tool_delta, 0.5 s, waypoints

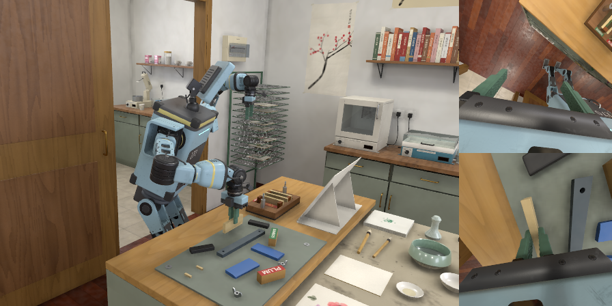R 46 680 1420, 0 100 0, 80 0 -60, 13. L 134 341 2154, 0 100 0, -25 0 -97, 110. Base. Camera 742, 1 26 97, 100 -4 0

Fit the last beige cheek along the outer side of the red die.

R500500463500500500495 L500500500 B500500500
